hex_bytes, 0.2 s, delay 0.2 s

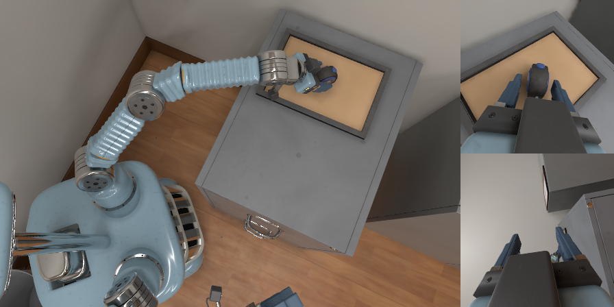R 118 769 -121, 88 0 48, 0 100 0, 74. L 248 905 447, 70 68 24, 33 0 -95, 63. Camera 961, -1 97 24, 100 1 0

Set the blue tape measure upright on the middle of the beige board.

8008008008008008003737447FD5E07FD7F97F83ED
